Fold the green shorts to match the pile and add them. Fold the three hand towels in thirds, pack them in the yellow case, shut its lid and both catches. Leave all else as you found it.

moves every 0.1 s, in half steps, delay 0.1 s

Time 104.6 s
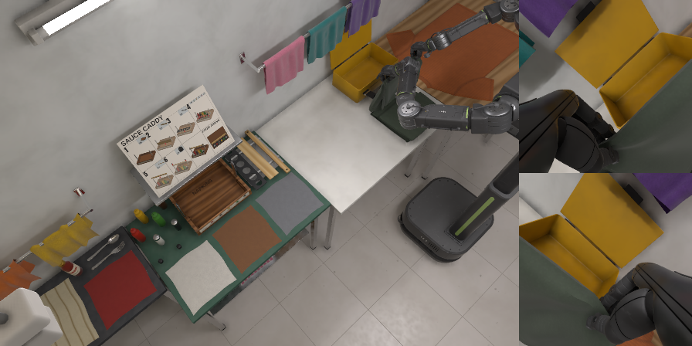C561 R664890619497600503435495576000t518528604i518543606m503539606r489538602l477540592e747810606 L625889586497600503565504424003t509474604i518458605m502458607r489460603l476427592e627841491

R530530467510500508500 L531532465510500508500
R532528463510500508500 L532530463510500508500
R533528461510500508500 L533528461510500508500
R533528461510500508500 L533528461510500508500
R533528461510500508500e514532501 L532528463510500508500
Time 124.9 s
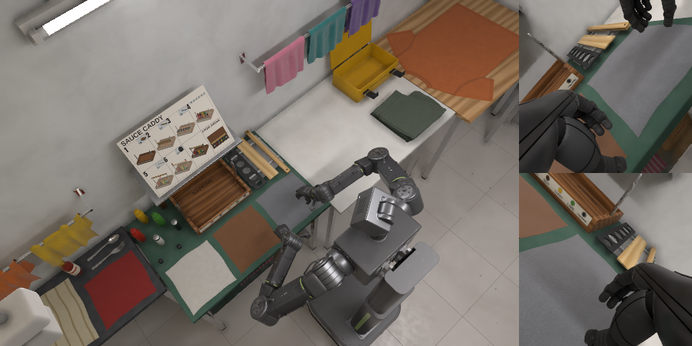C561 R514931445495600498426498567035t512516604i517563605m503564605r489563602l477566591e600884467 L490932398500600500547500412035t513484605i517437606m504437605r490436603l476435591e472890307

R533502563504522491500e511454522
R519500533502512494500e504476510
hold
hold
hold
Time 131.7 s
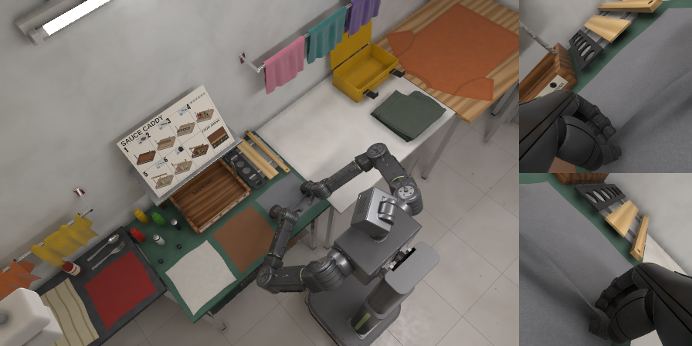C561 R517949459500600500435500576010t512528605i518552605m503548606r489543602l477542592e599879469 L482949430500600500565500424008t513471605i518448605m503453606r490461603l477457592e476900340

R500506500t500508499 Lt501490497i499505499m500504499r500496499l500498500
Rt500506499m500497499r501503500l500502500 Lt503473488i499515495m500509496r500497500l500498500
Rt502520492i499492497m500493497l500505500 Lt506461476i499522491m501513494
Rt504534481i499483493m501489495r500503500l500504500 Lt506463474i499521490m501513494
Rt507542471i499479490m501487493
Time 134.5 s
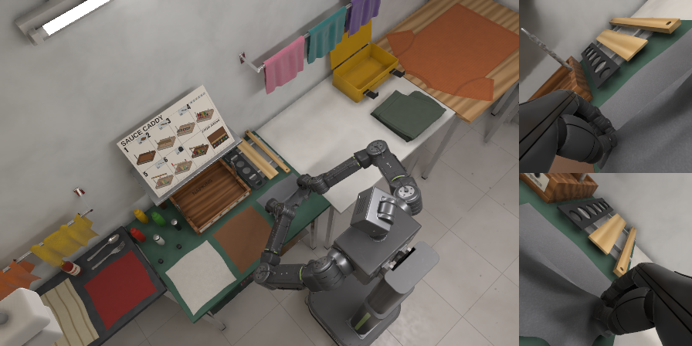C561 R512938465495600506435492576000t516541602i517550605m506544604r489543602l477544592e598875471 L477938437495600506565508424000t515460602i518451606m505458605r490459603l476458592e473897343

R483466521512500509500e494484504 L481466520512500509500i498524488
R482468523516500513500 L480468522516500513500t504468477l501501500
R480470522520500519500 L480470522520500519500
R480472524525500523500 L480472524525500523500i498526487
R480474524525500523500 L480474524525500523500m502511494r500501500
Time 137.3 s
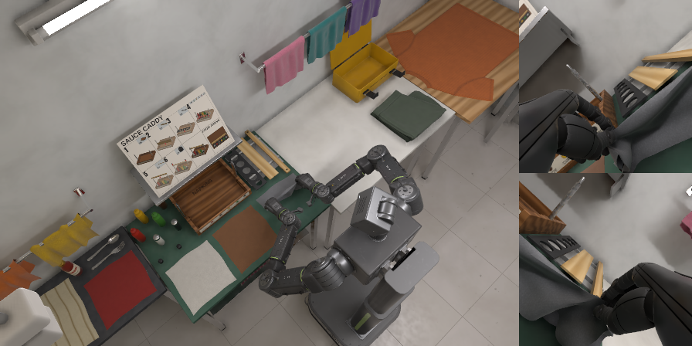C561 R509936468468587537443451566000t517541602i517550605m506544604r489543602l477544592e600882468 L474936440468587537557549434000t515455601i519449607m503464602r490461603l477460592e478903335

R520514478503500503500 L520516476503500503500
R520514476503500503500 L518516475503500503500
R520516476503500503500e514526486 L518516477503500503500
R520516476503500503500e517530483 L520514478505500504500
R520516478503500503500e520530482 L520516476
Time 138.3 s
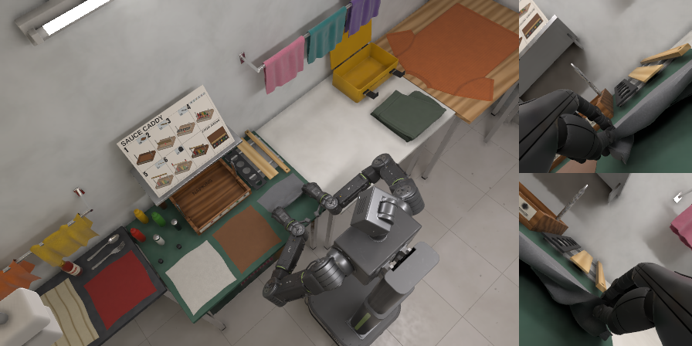C561 R517943459464584542446445564000t517541602i517550605m506543604r489543602l477544592e607893461 L482943431464584542554555436000t515455601i519449607m503465602r490461603l477460592e482906327

R516514481503500503500e516524481 L516514481503498503500
R516514481504500501500e518524481 L516514481503500503500
R516512481e518522481 L516512481
R516508483e517520483 L514508482502500501500
R516504483e519516484 L514504482
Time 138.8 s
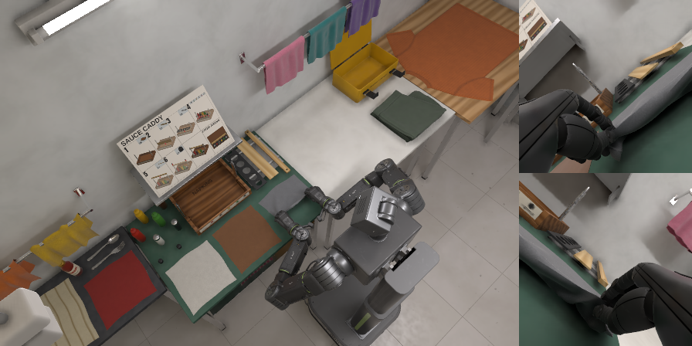C561 R520946455463582543446443562000t517541602i517550605m506543604r489543602l477544592e611898458 L485946427463582543553557437000t515455601i519449607m503465602r490461603l477460592e484908325

R515504484e517516485 L513504484
R511502489 L511502489
hold
hold
hold
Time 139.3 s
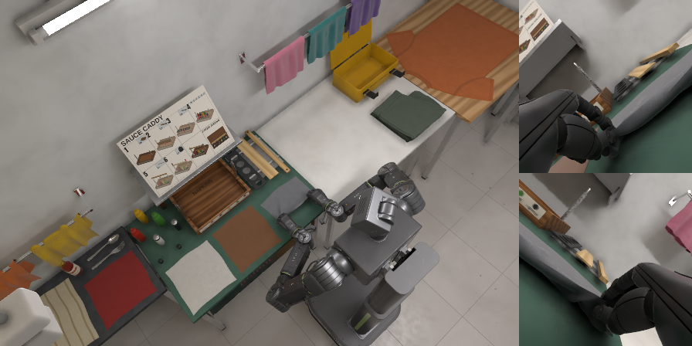C561 R522946453463582543446443562000t517541602i517550605m506543604r489543602l477544592e613900456 L487947425463582543553557438000t515455601i519449607m503465602r490461603l477460592e485908323

Rt502530478 L501498498t504472479
R501496498t500520487i500487494m498495497r500504500l499504501e507506492 L501496498t502483488i498520491m500498500r499495500l498495501
R500494500t497496499i500500499m498508500r500513500l500508501e511510489 L498494499t499507500i498503497m500485503r499488501l498486501
R500494500t496478502i500510500m500516501r500516500l499514500e511512487 Lt497525504i498492499m499477504r499481501l499481500
R499494502t495475503i500511501m499518501r501511500l500514499e510510491 L499494502t496529504i497490499m500481502r500481500l501481499
R499494502t497478502r500508500e510510491 L499494502t497526503i498490500m501483501r501489499l503493499
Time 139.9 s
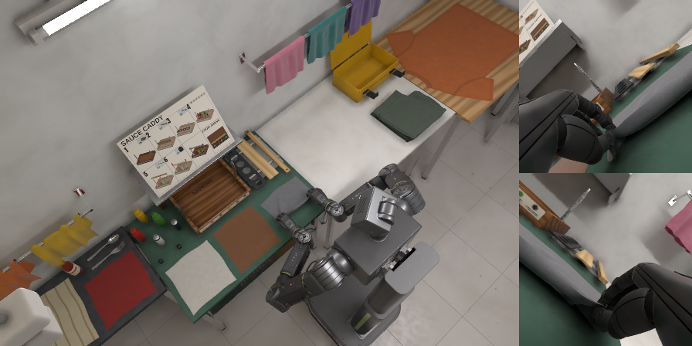C561 R522946453463582543446443562003t515536602i517552604m504550604r489554602l477553593e614901454 L487946425463582543553557438000t515462601i519448605m503453604r489450603l475448593e485908323

R499494502t499491501m499504501l501505500e508508490 L499494502t499510500i499496500m501493500r501495499l501495499
R499494502t500498500i500501500m500501500e509508488 L499494502t500501500
R500494500t500501500l500501500e509508488 L499494502m500501500
R500494500i500499500e509510488 L499494502
R500494500e509510488 L500494500
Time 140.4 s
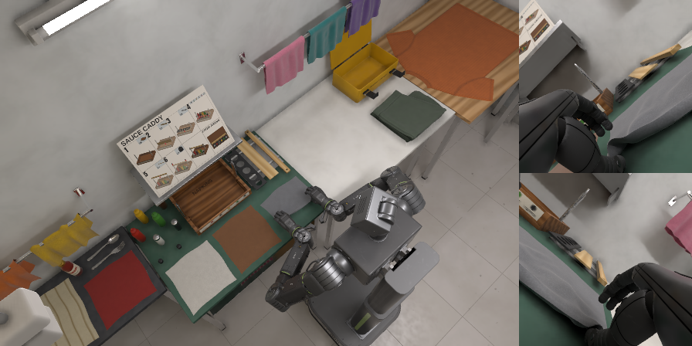C561 R521945454463582543446443562032t512517604i517562605m503561605r489562603l477563592e617904452 L486945426463582543553557438031t512483604i518439605m504439605r490439602l477437591e484908324

R499494502e506510490 L500494500
hold
hold
L500498500
hold
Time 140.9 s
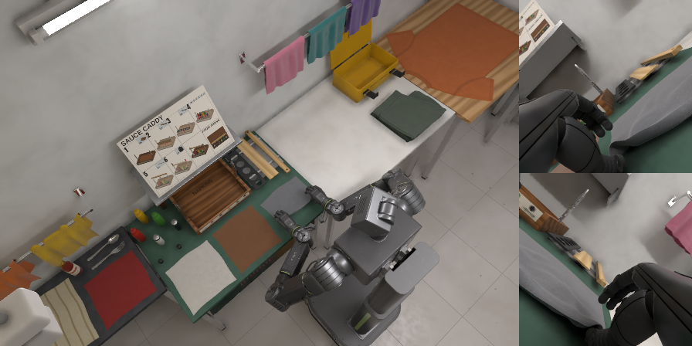C561 R521944454463582543446443562032t512517604i517561605m503562605r489562603l477563592e618905451 L486944426463582543553557438031t512483604i518439605m504439605r490439602l476437591e484908324

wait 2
R504488495t500494500i500507500m500506500r500506500l500506500 L505488493t500506500i500494500m500494500r500494500l501495500
R508478490e511504494 L508478490m500493500r500493500
R511470487l500505500e517506490 L511470487i500495500l500495500
R512468485e519508486 L512468485
R512468485e518506488 L512468485i500499500
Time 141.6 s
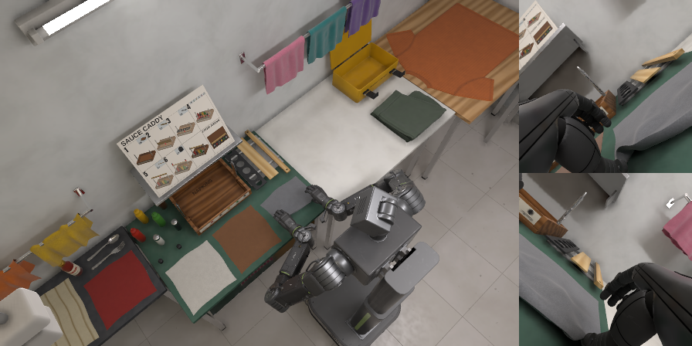C561 R522940452463582543446443562044t512512604i517567605m503567605r489567602l477569592e620905449 L487941424463582543553557438043t512488604i518433605m504432605r490432602l477431592e483907323

R511470487498500499500e513506488 L511470487498500499500e503500488
R503470497490500492500e506506491 L501470496490500492500e503502497
R495472507481500484500e495506496 L493472506481500484500e496500511
R488472515472500478500e484504498 L488472515473500476500e484492528
R484472517469500475500e475504499 L486472518469500475500e476484540
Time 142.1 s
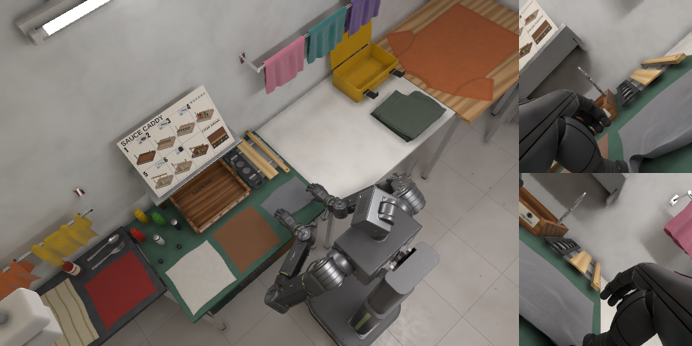C561 R523935452470588536443453567044t512511604i517568605m503568605r489568602l477569592e621907448 L487935424469588536557548433043t512489604i518433605m504432605r490432602l477430592e483906323

R481470516469500475500e467514485 L486470518468500472500e473480547
R477464510471498476500e454564409 L490472520470502473500e461466555
R477464510472498478500e423606304 L496472520472504474500e419416573
R485470516476500480500e371604217 L492476516473502476500e397374580
R503492519478504479500e349558214 L482476508472498478500e403364576
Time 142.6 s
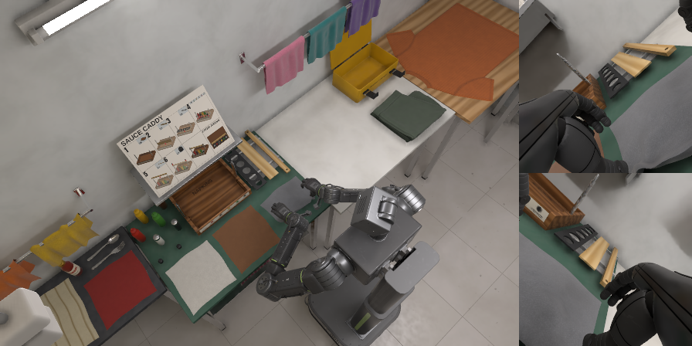C561 R517927454484598515435478573044t512511604i517568605m503568605r489568602l477569592e608920424 L486930428487598517563521425043t512489604i518433605m504432605r490432602l477430592e471895335

R515508512485504483500e383514301 L476478507468496477500e434384562
Re437496400 L481478510472498478500e460418547
L492482510481500484500
hold
hold
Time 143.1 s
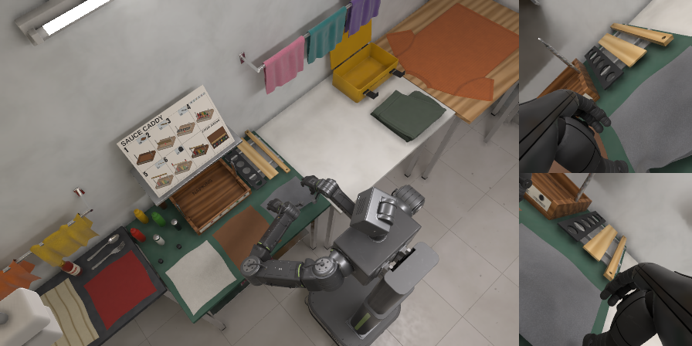C561 R519928456492599509435488575044t512511604i517568605m503568605r489568602l477569592e594922398 L483927429500600501565500424043t512489604i518433605m504432605r490432602l477430592e462879344

hold
hold
R493506512499500497500t500498500i500501500m500502500r500502500l500502500 L494508510t500502500i500498500m500499500r500499500l500498500e500492511
R483514526496500494500t500495500i500504500m500505500r500505500l501502500 L489518522501500503500t500505500i500495500m500496500r500496500l501498501e499488519
R476518538494500493500 L484526530503500503500i500496500e501490524
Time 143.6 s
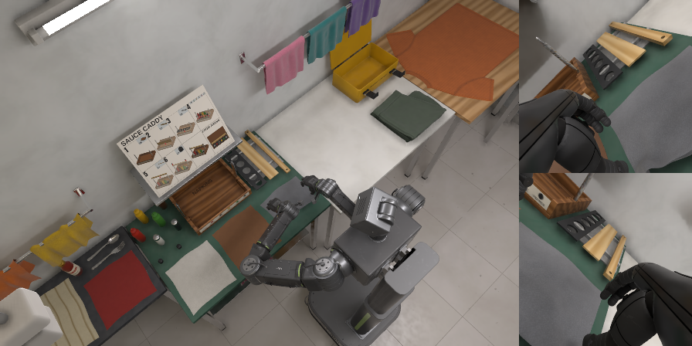C561 R518929457493599509435488575046t512510604i517568605m503569605r489569603l477571592e594922399 L483927430500600500565500424045t512490604i518431605m504432605r490431602l477429592e462878344

R473520541492500493500l500502500 L483530532503500503500l500498500
R473520541491500494500e470490548 L483528532503500503500
R474522537493502495500l500502500e479490552 L484528528503500503500
R483530528495502496500l500501500e497494551 L490534520l500499500
R492538516495500496500e515498545 L496542511500500500500
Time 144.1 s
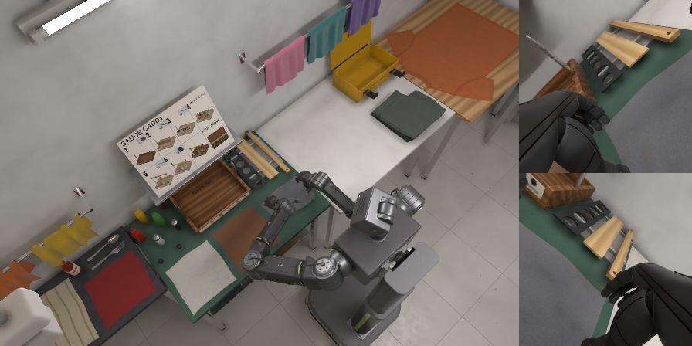C561 R512934465498600503435497576053t512506604i517571605m503572605r489572602l477574592e587920409 L478934437498600502565503424052t512493604i518428605m504428605r490428602l477426592e463879350

R500546506495500496500e525500540 L501548503497500497500
R504546501e528500537 L503548499
R504534500496500499500e520500525 L503534499497500497500
R503518499e511500515
hold
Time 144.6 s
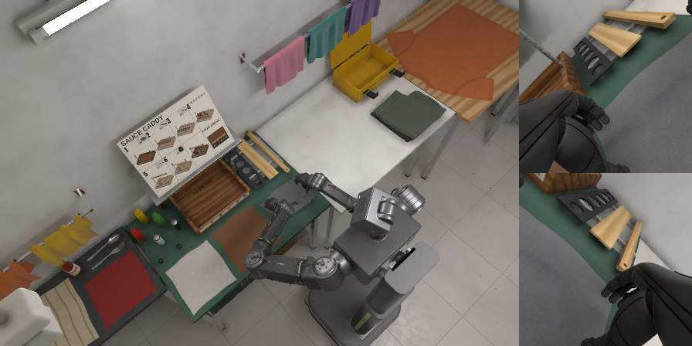C561 R512942466501600500435500576053t512506604i517571605m503572605r489572602l477574592e592920415 L478943437500600500565500424052t512494604i518428605m504428605r490428602l477426592e465882351

hold
hold
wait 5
Re510498523
R500498500e532490566
Re547476605
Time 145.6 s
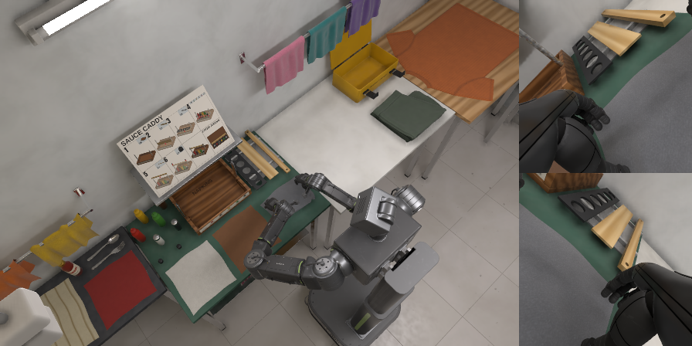C561 R512943466500600500435500576053t512506604i517571605m503572605r489572602l477574592e594919419 L478943437500600500565500424052t512494604i518428605m504428605r490428602l477426592e465882351

Re551462626
Re547448631
Re538436627
Re527424621
Re516414612
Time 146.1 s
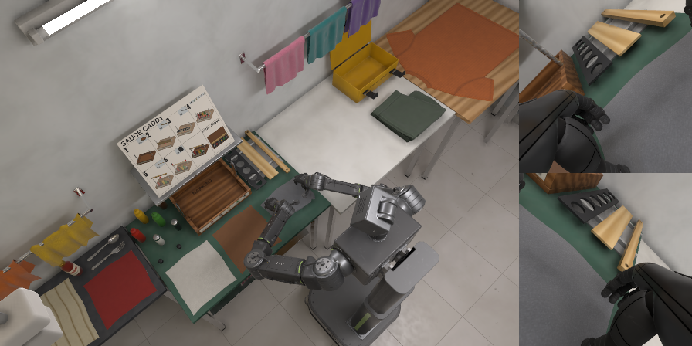C561 R511942466500600501435500576053t512506604i517571605m503572605r489572602l477574592e602909445 L478943437500600500565500424052t512494604i518428605m504428605r490428602l477426592e465882351

Re506406604 L503498499
R504498500e495402593
R504498500e486398583
Re479396574
R504498501e479414554
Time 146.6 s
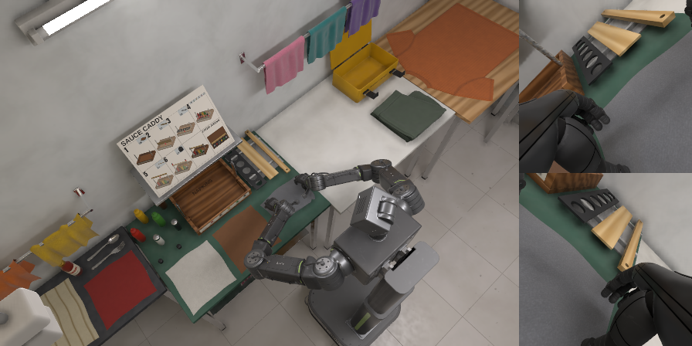C561 R512943466500600501435500576053t512506604i517571605m503572605r489572602l477574592e601890463 L478943437500600500565500424052t512494604i518428605m504428605r490428602l477426592e465882351

R504498501e486446531
hold
R503498499
R503498497500500500500
R501498498
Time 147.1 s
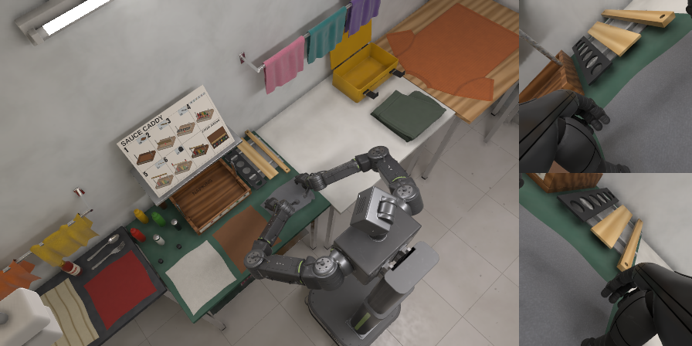C561 R512943466500600500435500576053t512506604i517571605m503572605r489572602l477574592e600883467 L478943437500600500565500424052t512494604i518428605m504428605r490428602l477426592e465882351

R501500498
R501504498 L501504498
R501512498 L501512498
R501518498 L501518498
R501524498 L501522498
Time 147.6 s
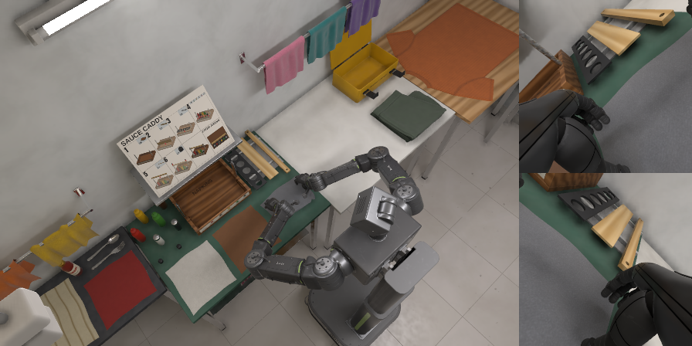C561 R512944466500600500435500576053t512506604i517571605m503572605r489572602l477574592e600883467 L478944437500600500565500424052t512494604i518428605m504428605r490428602l477426592e465882351

R503520499 L501520498
R503516499 L503516499
R503510499 L503510499
R501508498 L503508499
R501508498 L501508498
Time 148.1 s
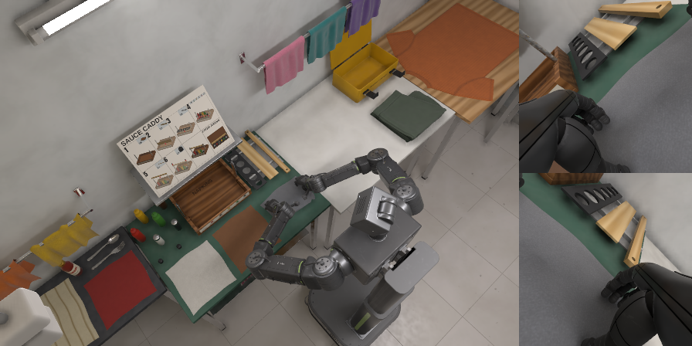C561 R512948466500600500435500576053t512506604i517571605m503572605r489572602l477574592e599885466 L478948437500600500565500424052t512494604i518428605m504428605r490428602l477426592e466884351

R501508498 L501508498
R503506499 L501506498
hold
hold
hold
Rt500504500i500497500m500497500r500497500l500497500 Lt500496500i500504500m500503500r500503500l500502500
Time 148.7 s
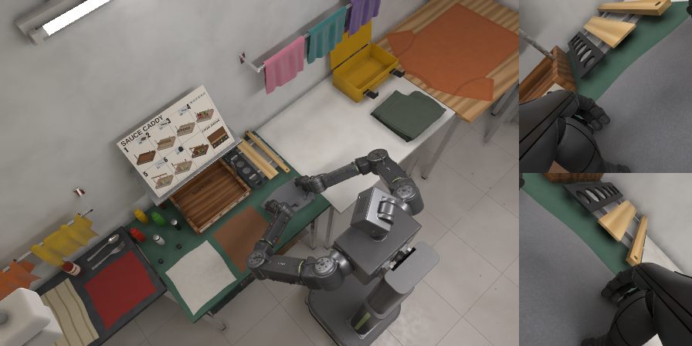C561 R512949466500600500435500576053t512507604i517572605m503573605r489572602l477574592e599886465 L478949437500600500565500424052t512493604i518428605m504428605r490428602l477426592e466885351

Rt500506500i500495500m500495500r500495500l500495500 Lt500495500i500505500m500505500r500505500l500503500
Lt500495500i500505500r500505500l500503500
Rt500506500i500495500m500495500r500495500l500496500 Lt500495500i500505500m500505500r500505500l500503499
Ri500495500m500495500r500495500l500496500 Lt500495500i500505500m500505500r500505500l500503500
Rt500505500i500495500m500495500r500495500l500496500 Li500505500m500505500r500505500l500504500
Rt500505500i500495500m500496500r500494500l500496500 Lt500496500i500505500m500504500r500505500l500505500
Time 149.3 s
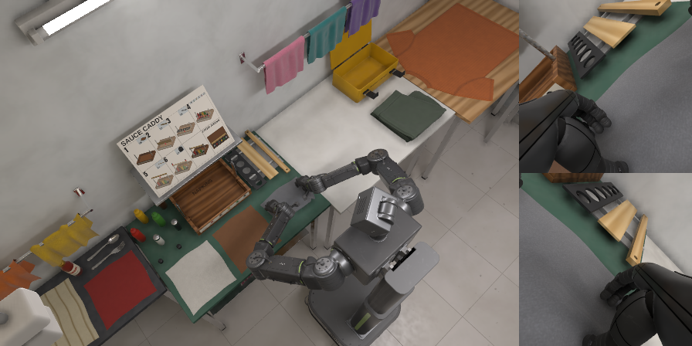C561 R512949466500600500435500576042t512511604i517566605m504565605r489565603l477566592e599886465 L478949437500600500565500424041t512488604i518435605m504435605r490436602l477432592e466885351

Ri500495500m500496500r500494500l500496500 L503502499t500496500i500505500m500504500r500505500
Rt500505500i500495500m500496500r500494500l500495500 Lt500495500i500505500m500504500r500505500l500504500
Rt500505500i500494500m500496500r500494500l500495500 Li500506500m500504500r500506500l500505500
Rm500496500r500494500l500495500 Lt500495500m500504500r500506500l500505500
Rt500505500i500493499m500496500r500494500l500495500 Lt500495500i500507499m500504500r500506500l500505500
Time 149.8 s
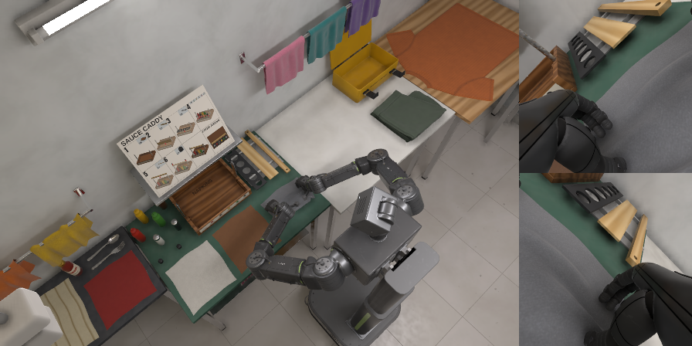C561 R512949466500600500435500576034t512514604i517562606m504559605r489556603l477560592e599886465 L478949437500600500565500424033t512484605i518437606m504441605r490443602l477438592e467885351

Rt500505500i500492499m500496500r500494500l500495500 L501502498500500500500t500495500i500502499m500504500r500506500l500505500
Rt500505500m500496500r500494500l500495500 Lt500495500m500504500r500506500l500505500
Rt501506500i500496500m500496500r500494499l500495500 L501502498t501494500m500504500r500506500l500505500
Rt500506500i500496500m500496500r500494499l500495500 Lm500504500r500506500l500505500
Rt500507499i500496500m500496500r500494500l500494500 Lt500493499m500504500r500506500l500506500
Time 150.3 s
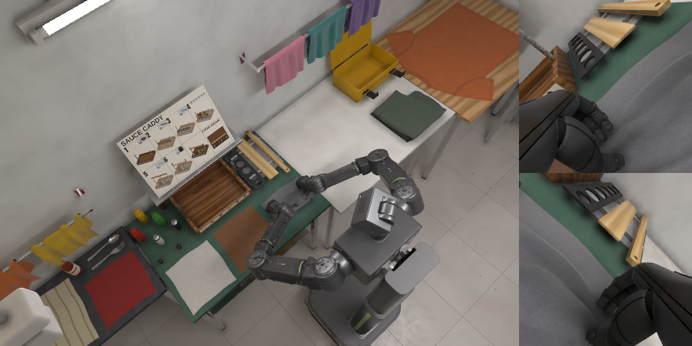C561 R512949466500600500435500576022t512519605i517553605m504553605r489546602l477551592e599886465 L479949437500600500565500424023t512479605i518440605m504448605r490453603l477447592e467885351

Rt500508499i500496500m500496500r500495500l500494500 Lt500493499i500499500m500504500r500506499l500506500
Rt501508499i500496500m500496500r501495500l500494500 Lt500493499m500505500r500506499l500506500
Rt501506500i500496500m500496500l500494500 Lm500505500l501506500
Rt501506500i500495500m500495500r500498500l500495500 Lt501496500m500505500r500502500l501506500
Rt500506500i500495500m500495500 Lt500496500m500500499
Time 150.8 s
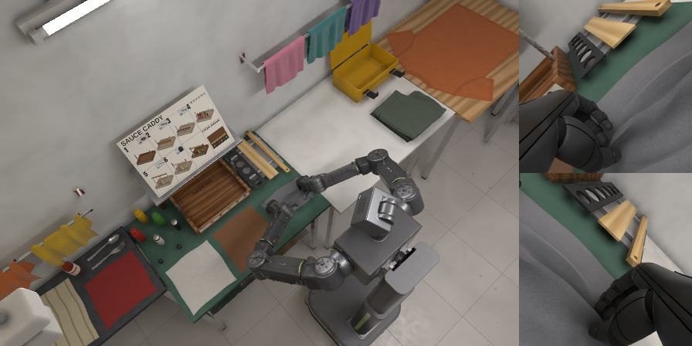C561 R512949466500600500435500576011t512524605i517548605m504547605r490539602l476543592e599886465 L478949437500600500565500424014t512473604i518439605m504452605r489461602l476455592e467885351

Rt500508500i500495500m500495500 Lt500496500m500499499
Rt501508499i500495499m500495500 Lt500496500m500499500
Rt501509499i500495498m500495500 Lt500496500l500501500
Ri500496499 Lt500495500
Rt501509498i500498500m500499499 Lt500495500
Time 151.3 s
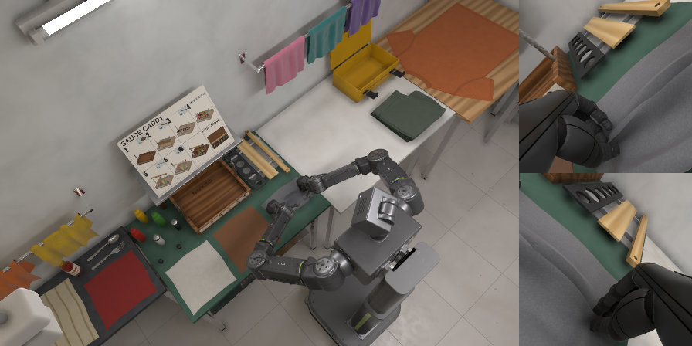C561 R512948466500600500435500576000t512529606i518541605m503540606r489538602l476540592e599886466 L479949437500600500565500424010t512468605i518439605m504451605r489462602l477460592e467885351

Rt502514496i499495499m500498498 Lt500494500
Rt502518494i499493497m500496498 Lt500493500
Li500501500m500502499r500493500l499496500
Lt501491497i500505500m500505499r500490500l500490500
Lt501487495i500507499m500506498r500492500l500491500
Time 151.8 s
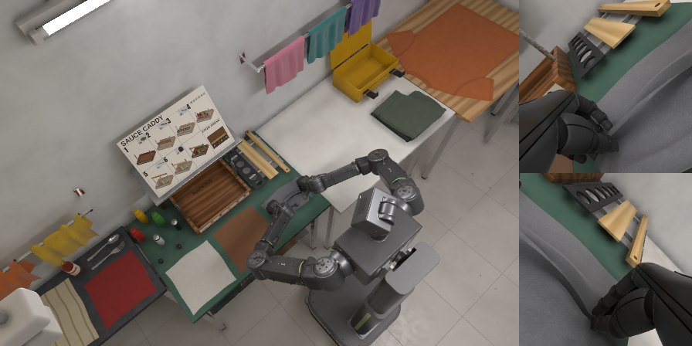C561 R512948466500600500435500576000t512530605i517541605m503539606r489538602l476540592e599886466 L479949437500600500565500424005t512463605i518439605m504451605r489459602l477458592e467885351

Lt502485495i500507499m500507498r500497500l500495500
hold
hold
R503504499 Li499505499r500501500l500501500
L501504496
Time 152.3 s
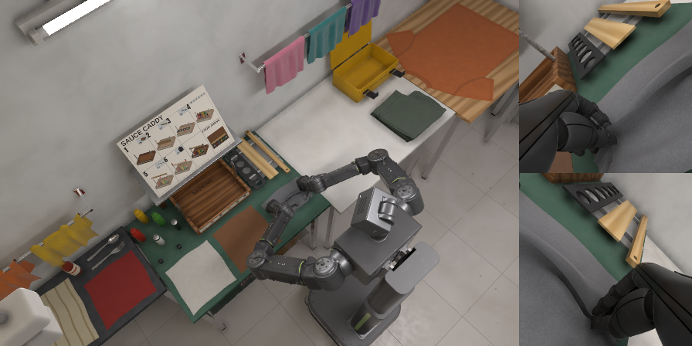C561 R512948466500600500435500576000t512530605i518541605m503539606r489538602l476540592e599886466 L478948437500600500565500424000t514458604i518443605m503451606r489453602l476452592e467885351

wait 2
R503504499
hold
L502504494
R503504499
hold
R503504497 Lm501508497
hold
L502504494
Lt499490496
hold
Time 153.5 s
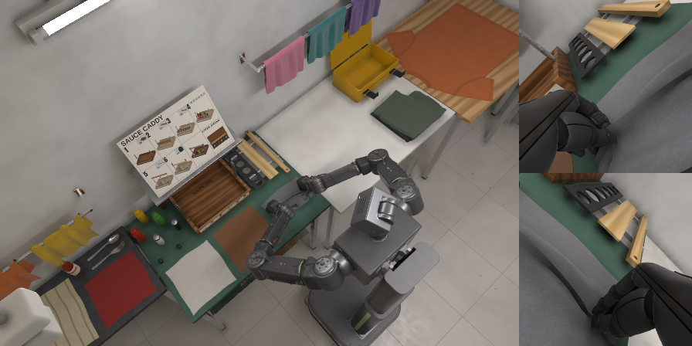C561 R512948466500600500435500576000t512531605i518542605m503540606r489538602l476540592e599886466 L479948437500600500565500424000t515457604i517443605m503451606r489454602l476452592e466885351

R503504497
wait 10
R503496497 L502498494
R503490497 L502492494
R503484499 L501484496
R501478498 L503480499
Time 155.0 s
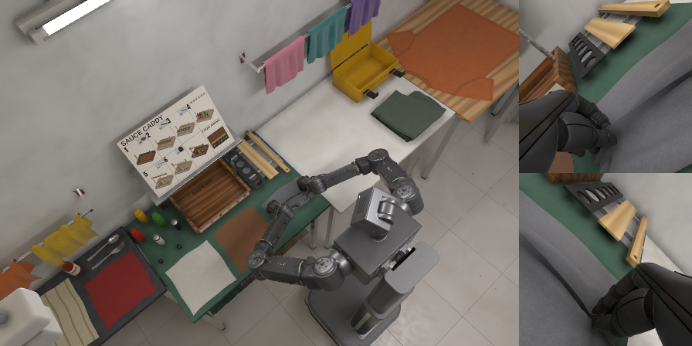C561 R513948465500600500435500576000t512532605i518542605m503540606r489538602l476540592e600886466 L479948436500600500565500424000t515457604i517443605m503452606r489454602l476452592e466884350

R501476498 L503476499
R501476498 L501476498
R503472499 L501472498
R500468500e498482510 L500468500e491482505
R500464500e497478512 L500464500
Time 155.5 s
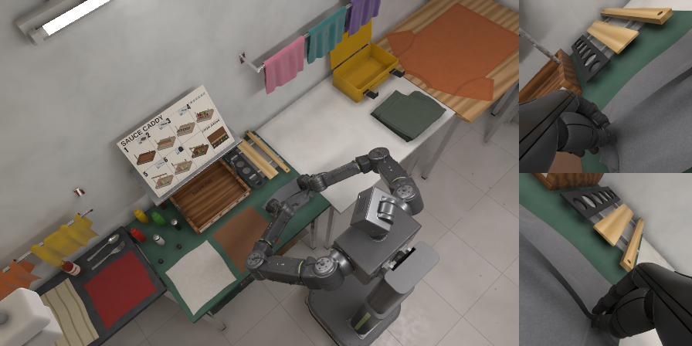C561 R513943465500600500435500576000t512532605i518542605m503540606r489538602l476540592e600884467 L479943436500600500565500424000t515457604i517443605m503452606r489454602l476452592e465882350

R500462500 L500462500
R503462499 L501462498
R501462498 L502460501
R501462498 L501462498
R500462500 L500462500
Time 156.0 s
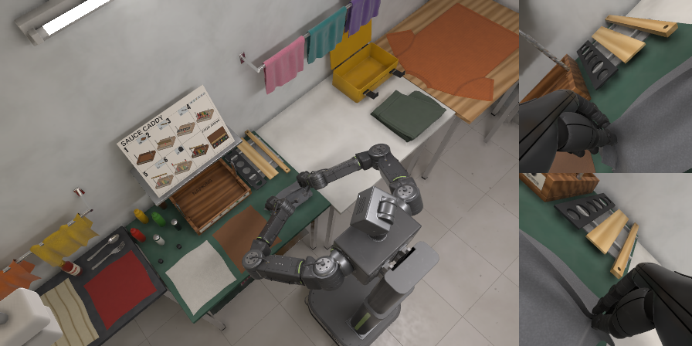C561 R513935465500600500435500576000t512532605i518542605m503540606r489538602l476540592e600880469 L479935437500600500565500424000t515457604i517443605m503452606r489454602l476452592e463879350

R500460500e496472511 L500462500
R500462500e492460516 L500462500
R501462498e491452518 L503462499e491470507
R501464498e489452517 L501464498e487462510
R503474499e493464512 L501472498e490466509
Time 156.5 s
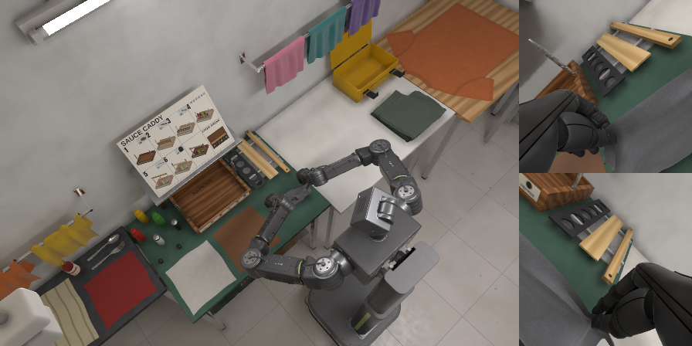C561 R512928465500600500435500576000t512532605i518542605m503540606r489538602l476540592e599872472 L479928437500600500565500424000t515457604i517443605m503452606r489454602l476452592e461874350

hold
R503494499
hold
hold
hold
